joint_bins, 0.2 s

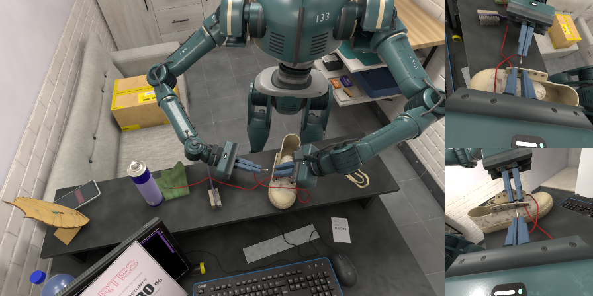R joints 52 50 -74 90 -30 45 -87, 472 -85 53, 7 97 -24, 98 -11 -15, 1. L joints 69 28 -76 81 -67 64 -50, 483 -16 75, -17 -72 -67, -98 9 15, 10. Torso joints 487. Base. Camera 951 -30 785, -59 -19 -79, -20 98 -9

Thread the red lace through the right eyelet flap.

128 128 128 128 128 128 128 0 128 128 128 128 128 128 128 23 128 128 128 128
